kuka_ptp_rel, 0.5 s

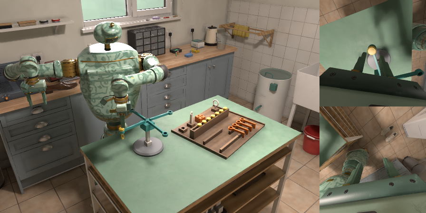R joints 106 84 -75 123 162 -144 98, 336 -395 274, -1 0 -100, 1 -100 0, 60. L joints 104 9 -90 67 135 -116 2, 548 29 217, 0 0 -100, -100 10 0, 37. Torso joints 339. Base. Camera 1694 -28 904, -87 19 -47, 21 98 -1

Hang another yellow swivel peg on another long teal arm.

R: PTP_REL {A1 -0.09, A2 0.15, A3 0.02, A4 -0.08, A5 -0.13, A6 0.09, A7 -0.32}
L: PTP_REL {A1 2.36, A2 24.04, A3 -1.26, A4 22.88, A5 1.87, A6 0.02, A7 5.67}
